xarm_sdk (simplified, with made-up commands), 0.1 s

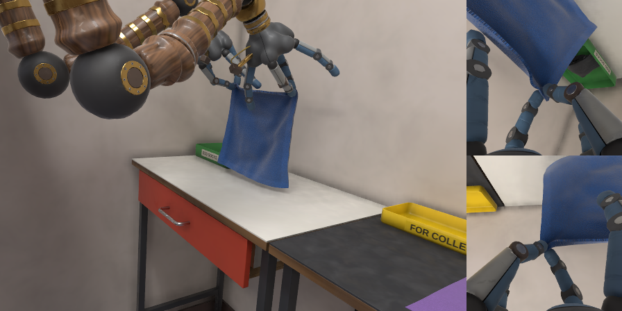R 770 -98 1095, 67 -1 -74, 56 66 50, 1, tips 0 -6 179, 115 0 177, -1 15 179, -116 0 177. L 776 168 1099, 67 -1 -74, -74 1 -67, 0, tips 0 10 179, 124 0 174, 4 -10 178, -116 0 177. Base. Camera 95 -779 1096, 59 79 -19, 81 -58 8
right.set_servo_cartesian([769.7, -98.3, 1095.0, 146.4, 26.6, 123.3])
right.set_gripper_position(4)
right.move_thumb(0.0, -5.9, 179.1)
right.move_index(115.2, 0.0, 176.7)
right.move_middle(-0.8, 14.6, 178.8)
right.move_ring(-115.6, 0.0, 176.8)
left.set_servo_cartesian([776.3, 167.8, 1099.1, -138.1, 0.0, -90.5])
left.set_gripper_position(2)
left.move_thumb(0.0, 9.7, 178.6)
left.move_index(123.9, 0.0, 174.2)
left.move_middle(4.0, -10.3, 178.3)
left.move_ring(-115.5, -0.2, 176.9)
base.move(0.0, 0.0, 0.0)

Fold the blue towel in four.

right.set_servo_cartesian([770.0, -98.2, 1095.0, 146.4, 26.6, 123.3])
right.set_gripper_position(0)
right.move_thumb(0.0, 18.4, 161.6)
right.move_index(116.0, 0.0, 176.5)
right.move_middle(0.0, -19.6, 154.7)
right.move_ring(-115.5, 0.0, 176.8)
left.set_servo_cartesian([776.3, 167.9, 1099.1, -138.1, 0.0, -90.5])
left.set_gripper_position(1)
left.move_thumb(0.0, -13.4, 162.7)
left.move_index(129.0, 0.0, 170.3)
left.move_middle(0.1, 22.5, 154.2)
left.move_ring(-116.0, -0.2, 177.3)
